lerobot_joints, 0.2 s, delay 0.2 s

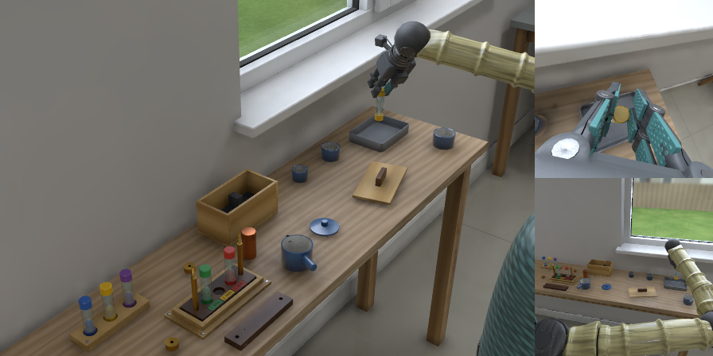R joints 112 84 78 97 64 77 53, 735 -746 154, 48 -38 -79, -62 -78 0, 22. Torso joints 412. Camera 11 980 1001, 45 -72 -52, -85 -53 -1
{"j1.pos": 112.5, "j2.pos": 83.9, "j3.pos": 78.5, "j4.pos": 97.5, "j5.pos": 64.1, "j6.pos": 76.7, "j7.pos": 53.0, "grip.pos": 20, "t1.pos": 412.3}

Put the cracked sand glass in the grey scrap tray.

{"j1.pos": 110.8, "j2.pos": 84.9, "j3.pos": 76.3, "j4.pos": 99.1, "j5.pos": 62.4, "j6.pos": 73.6, "j7.pos": 55.3, "grip.pos": 18, "t1.pos": 412.3}
